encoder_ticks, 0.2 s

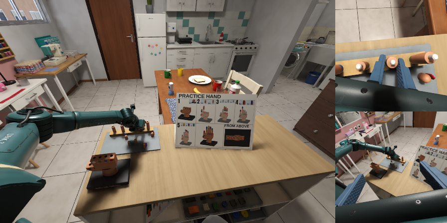R joints 53 68 3 139 -62 67 9, 299 -150 516, 42 84 -35, 90 -43 3, 110. L joints 70 52 -96 78 -125 43 52, 601 364 46, 52 7 -85, 14 -99 0, 24. Torso joints 444. Base. Camera 112 27 587, 77 25 -59, 31 -95 0
2649,2819,2080,3625,1338,2815,2147,110,2845,2641,954,2936,625,2540,2643,24,444,0,0,2048

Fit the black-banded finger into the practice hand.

2649,2819,2080,3625,1338,2815,2147,110,2846,2641,954,2937,625,2540,2643,0,444,0,0,2048
